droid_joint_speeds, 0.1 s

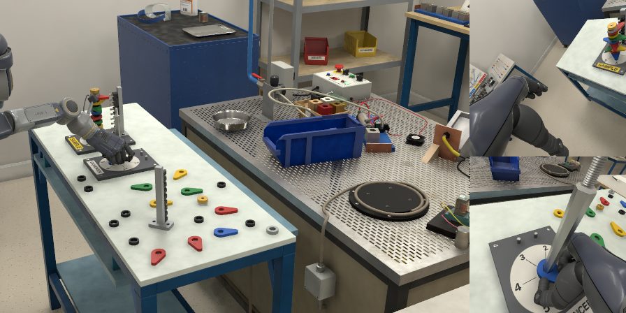R joints -26 48 77 66 -83 -56 97, 544 -433 18, 37 -16 -91, -39 -92 0, 20, tips 18 22 107, 17 71 108, 6 45 65, -10 42 58, -21 41 53. L joints 7 105 -81 89 -112 94 -100, 491 -49 342, 0 0 -100, -100 0 0, 96, tips 15 12 123, 21 -106 124, 4 -106 125, -13 -107 122, -28 -104 102. Torso joints 648. Base. Camera -1335 -691 886, 91 -5 -41, -5 -100 2

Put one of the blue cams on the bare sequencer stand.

[-0.17, -0.04, 0.07, 0.23, 0.09, -0.04, -0.12, 0.74, -0.005, -0.016, 0.001, 0.000, 0.016, 0.000, 0.000, 0.000, 0.000, 0.000, 0.000, 0.000, 0.000, 0.000, 0.000, 0.01, 0.00, 0.00, 0.01, 0.00, 0.00, 0.01, 0.00, 0.000, 0.000, 0.000, 0.000, 0.000, 0.000, 0.000, 0.000, 0.000, 0.000, 0.000, 0.000, 0.000, 0.000, 0.000, 0.000, 0.000, 0.000, 0.00]
